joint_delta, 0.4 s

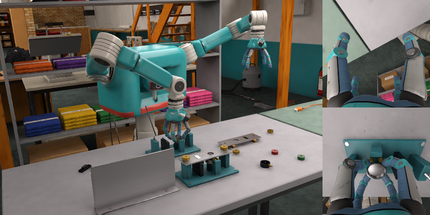R joints 107 49 -110 113 -79 57 47, 402 -153 58, 0 1 -100, -87 -50 0, 34, tips 0 -23 122, 24 0 122, 0 25 122, -24 0 122. L joints 105 86 -81 103 -66 99 -50, 415 371 281, 0 0 -100, 0 -100 0, 126, tips 0 73 123, 73 0 123, 0 -73 123, -73 0 123. Torso joints 430. Camera 1260 -955 522, -73 62 -28, 66 75 -5

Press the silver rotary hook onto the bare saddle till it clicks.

R492495496497491494503485t500532477i457500465m500456465r543500465 L500499500499500500500500
